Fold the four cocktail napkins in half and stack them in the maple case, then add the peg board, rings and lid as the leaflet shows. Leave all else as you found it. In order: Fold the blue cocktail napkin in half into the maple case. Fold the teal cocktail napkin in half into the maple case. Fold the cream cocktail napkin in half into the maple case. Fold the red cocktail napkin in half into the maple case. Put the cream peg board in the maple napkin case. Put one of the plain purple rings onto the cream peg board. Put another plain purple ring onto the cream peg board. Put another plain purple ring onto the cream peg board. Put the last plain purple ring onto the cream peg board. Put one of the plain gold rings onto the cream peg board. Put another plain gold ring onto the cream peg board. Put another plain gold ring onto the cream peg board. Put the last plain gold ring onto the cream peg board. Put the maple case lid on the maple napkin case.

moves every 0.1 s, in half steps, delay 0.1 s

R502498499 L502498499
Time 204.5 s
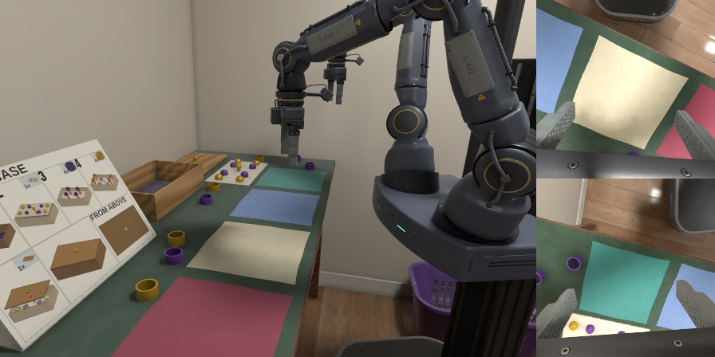C518 R562535599500600500511500401110e607460536 L511555459500600500510500401110e571468416

R499502487500496500500 L504500495500504500500
R493508473500490500494 L505504491500510500494
R485516450500482500500 L507508483500518500500
R478524430500474500489 L510514478500526500495
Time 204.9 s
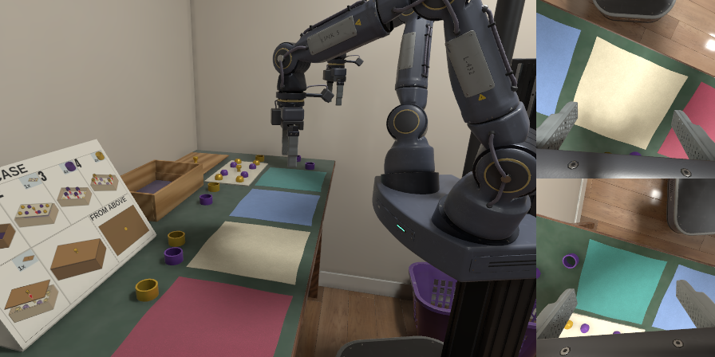C518 R561536595500600500515500401110e608460536 L512555458500600500506500400104e571468416

R474528416500470500500 L513516475500530500500
R471530411500468500496 L513516475502532501496
R471530411500468500500 L511516474500532500500
R471530411499466502495 L512518472500532500495
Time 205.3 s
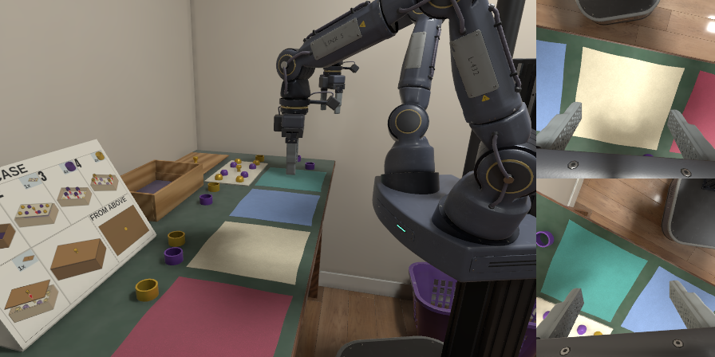C518 R555543579501600500536500407095e614460534 L514559453500600500484500401095e572467412

R473530411499466502500 L514516473500532500500
R473530411500468500496 L513516475500532500496
R472530413500468500500 L511516474500532500500
R471530411500468500495 L511518474500534500495
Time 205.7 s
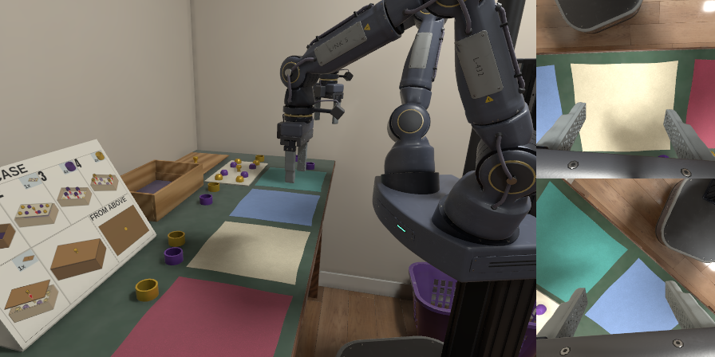C518 R549549561501600501557500418086e617461535 L516563448500600500462500407086e572467408

R472530413498468501500 L511516474502532501500
R472530413498468501496 L514516473500532500496
R471530411499468502500 L511516474499532502500
R471530411500468500495 L513516475500532500495
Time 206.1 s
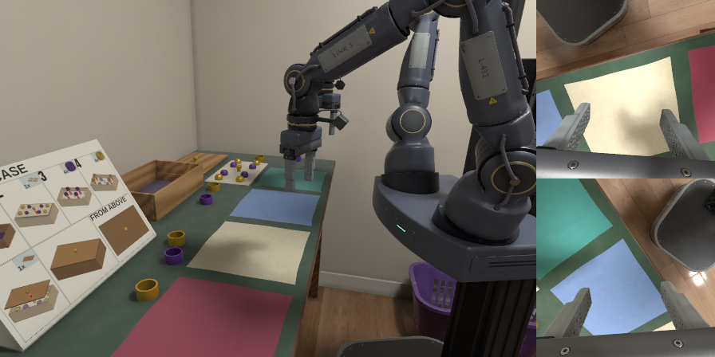C518 R543556543500600500574500433077e613461538 L518566442500600500442500419077e572467403

R471530411500466500500 L513516475500532500500
R472530415500468500496 L511516474500532500496
R473532411499468502500 L513516475500532500500
R472530413498468501496 L511516474500532500496
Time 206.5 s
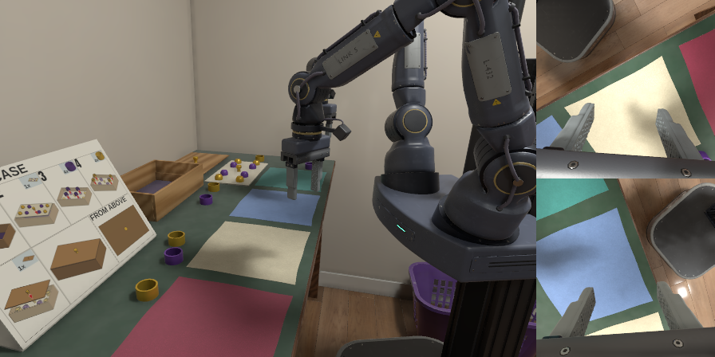C518 R536562525500600501588500452068e602461540 L520570438500600500425500434068e573468400

R470530413498466499500 L512516472500532500500
R470530413500468500495 L511516474500532500495
R471532411499468502500 L513516475500532500500
R472530413499468502496 L513516475500532500496
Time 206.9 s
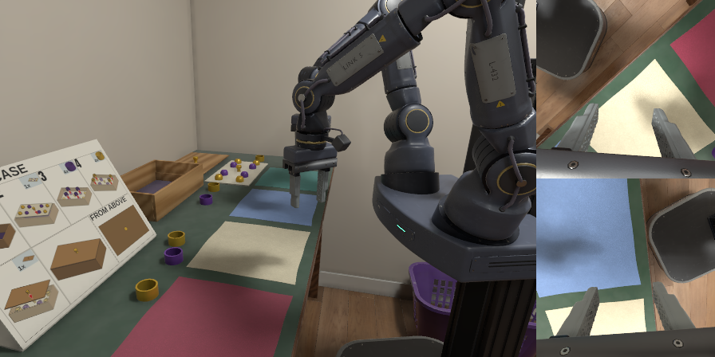C518 R530569507500600501596500473059e586463538 L522574432500600500412500453059e573468396

R470530413499466502500 L513518475500532500500
R472530415500468500496 L511516476500532500496
R473528420498470499500 L510514478500530500500
R475526427498472499500 L510514480500528500500
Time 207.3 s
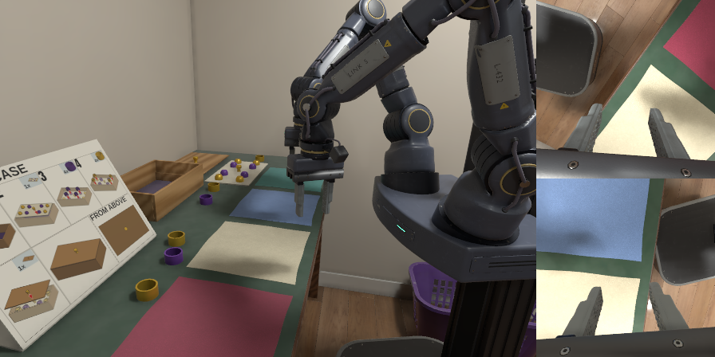C518 R524575490500600501600500496051e569466532 L524577427500600500403500475051e573469392

R481520443499478502500 L509512482500522500500
R490512462499486502500 L508506488500514500500
R496506478499492502500 L505502495499508502500
R498502491
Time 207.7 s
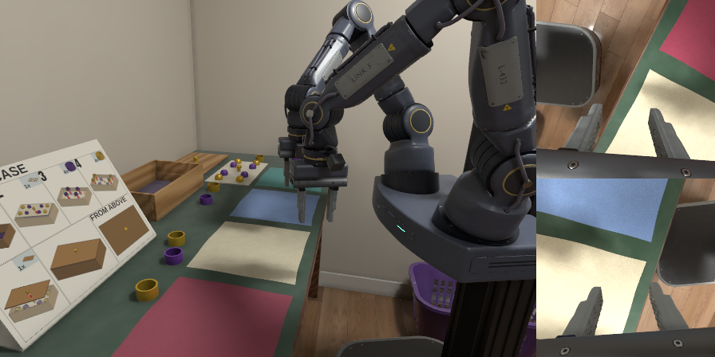C518 R520579479500600500599500510051e559470526 L525579424500600500401500489051e573469390

hold
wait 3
L502498499
R504498501
hold
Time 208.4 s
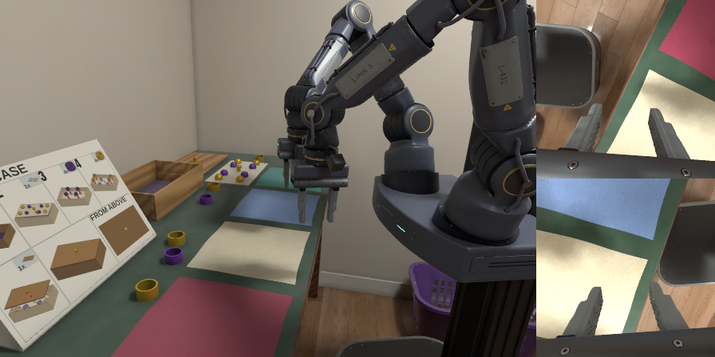C518 R519580479500600500599500511051e558470525 L525579424500600500401500489051e573469390

L504498501
R502498501
hold
B501499499
B504492490
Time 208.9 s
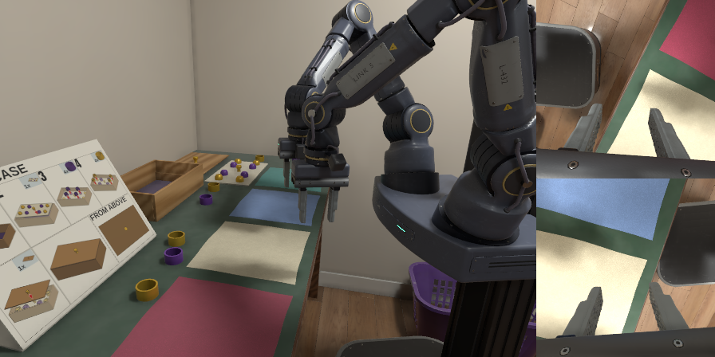C518 R520579479500600500599500511051e558470525 L526579424500600500401500489051e574469390

B509479475
B514464459
B518452446
B520444437
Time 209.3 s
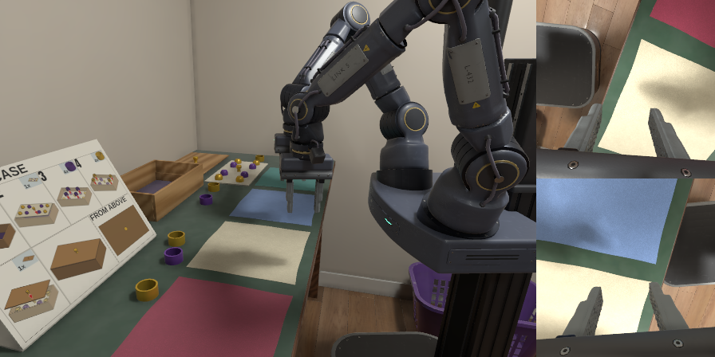C518 R516579496500600501600500503051e558470536 L518579441500600500400500497051e565469400

L502498501500500500500 B521442433
B521443434
R502498501 B519450442
B516459452
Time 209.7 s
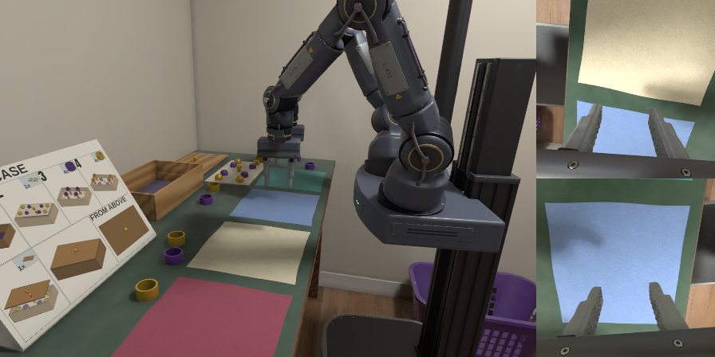C518 R514579539500600500599500484051e563470569 L505579484500600500401500516051e545469433

B510473469
B505487485
hold
hold
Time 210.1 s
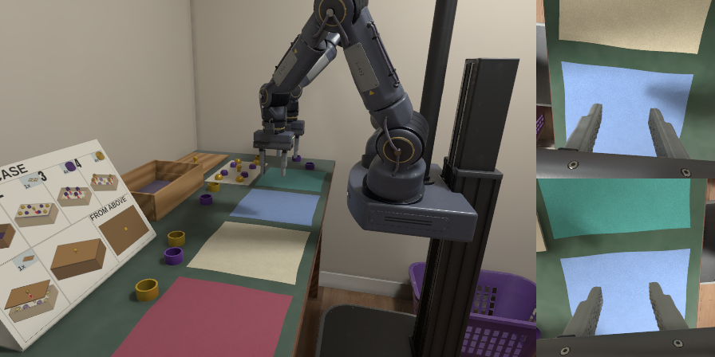C518 R516579557500600500597500476051e568470587 L503579503500600500403500524051e537469454

L501500498
hold
hold
hold
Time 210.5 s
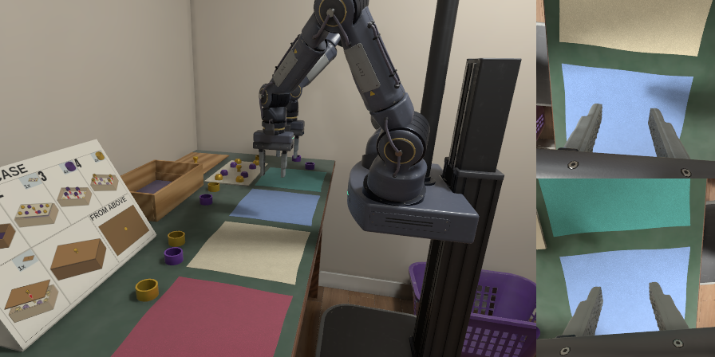C518 R516579556500600500597500476051e568470586 L503579502500600500403500523051e536469453

hold
R502514499 L501514498
R501532498 L501532498
R499556498 L501556498
R499572498 L499572498
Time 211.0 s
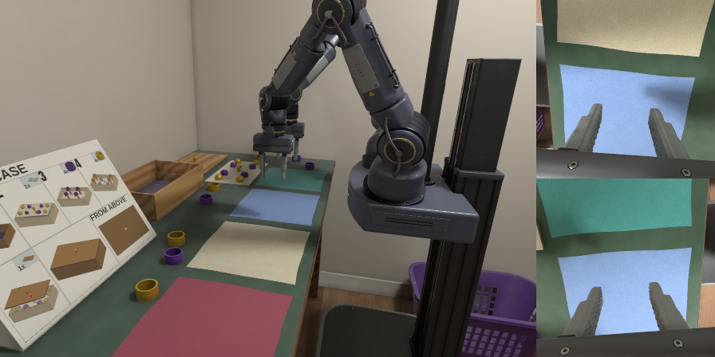C518 R516582556500600500597500476051e566471586 L503582502500600500403500523051e535470454

R501582496 L499582498
R501586496 L499584498
R501584496500502500500 L499584498500502500500
R499578498 L499578496
